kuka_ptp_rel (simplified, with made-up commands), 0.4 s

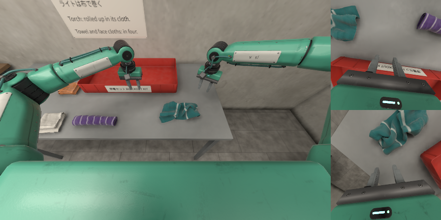R joints 106 41 -116 100 -81 73 -95, 601 -226 170, 0 0 -100, 51 86 0, 39. L joints 81 38 -80 98 83 -95 59, 604 178 174, 0 0 -100, 0 100 0, 40. Torso joints 647. Base. Head 0 55. Camera 128 -1 627, 57 0 -82, 0 -100 0

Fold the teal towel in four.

R: PTP_REL {A1 0.02, A2 -0.04, A3 0.00, A4 0.03, A5 -0.01, A6 0.02, A7 0.07}
L: PTP_REL {A1 -0.01, A2 0.07, A3 0.01, A4 0.05, A5 0.01, A6 0.02, A7 -0.02}
SET_base({forward -16.0, left -58.1, turn_left -0.05})
